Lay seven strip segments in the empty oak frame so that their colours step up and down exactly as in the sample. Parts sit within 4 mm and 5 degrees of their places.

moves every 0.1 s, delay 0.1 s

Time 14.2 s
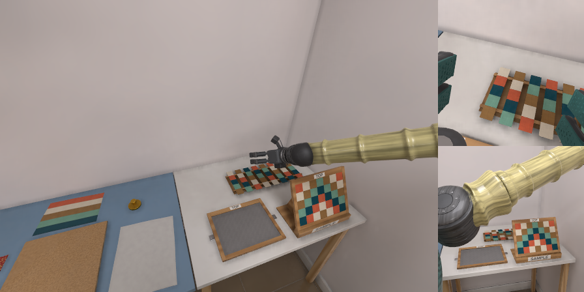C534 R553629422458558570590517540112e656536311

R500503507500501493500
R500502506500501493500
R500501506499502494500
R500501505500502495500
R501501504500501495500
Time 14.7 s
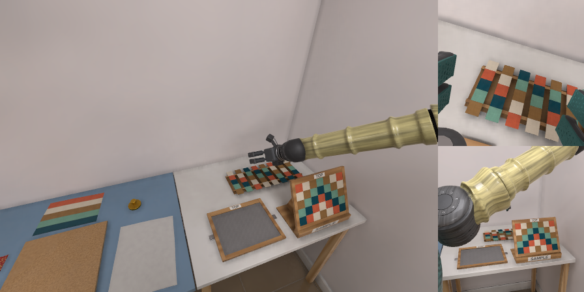C534 R553630426467564570592506538112e647528317

R501500504500500496500
R501500504500501497500e494496504
R500500502500501498500e496498503
R500500501500500498500e496497502
Re498498501
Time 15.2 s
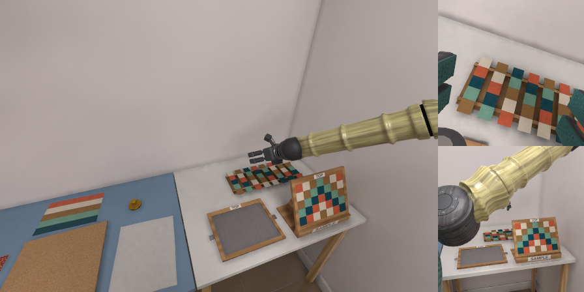C534 R554631428472565570593500537112e643525319

hold
hold
R499500500500500500460
R500500502500500500460
R501502505500500500460
R504506513500501500460
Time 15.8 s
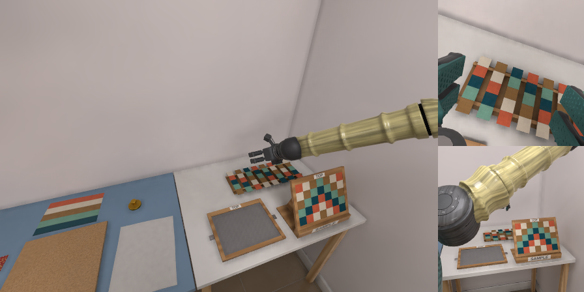C534 R554631428472565570593500537089e642525320

R508511522500501500477
R513519531499501500500
R516526536
R519534537499501499500
R522539535498502499500
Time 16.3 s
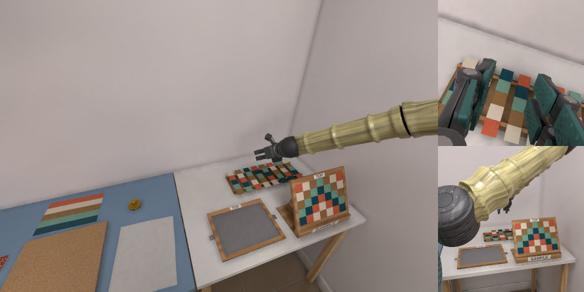C534 R560640442473566570593500536045e638530327

R525543532497502499500
R528546530496501498500
R531545527494501497500
R534542523493502497500
R536535520492502497500
